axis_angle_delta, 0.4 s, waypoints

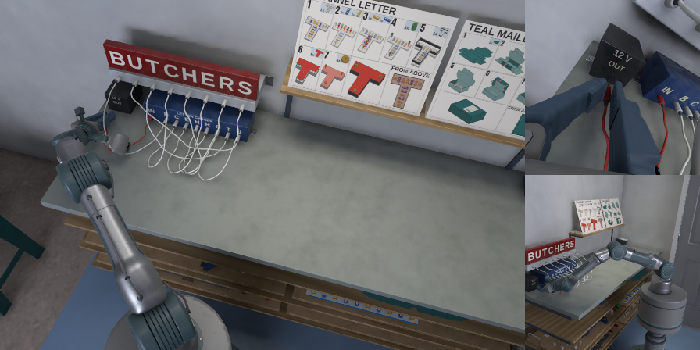R 782 413 45, 91 -19 -38, -13 -98 18, 10. Base. Camera -221 -194 1255, 57 1 -82, 13 -99 7

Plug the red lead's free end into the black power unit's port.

position: 1.5 -0.4 -0.6; rotation: 0.00 -0.02 -1.00 3.0; gripper: 0.0
base: 0.0 0.0 0.0
